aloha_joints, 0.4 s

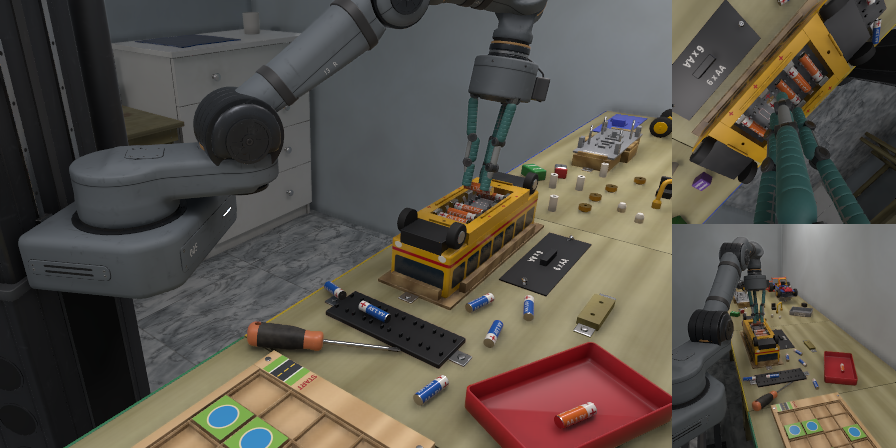R joints -23 -11 47 54 -44 114 27, 553 256 134, -14 -23 -96, -48 -83 26, 22. Torso joints 660. Base. Camera 467 -644 461, -16 89 -42, 98 17 0
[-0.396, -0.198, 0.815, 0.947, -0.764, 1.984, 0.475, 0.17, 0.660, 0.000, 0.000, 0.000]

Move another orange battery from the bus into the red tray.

[-0.374, -0.187, 0.794, 0.976, -0.743, 1.958, 0.553, 0.00, 0.660, 0.000, 0.000, 0.000]
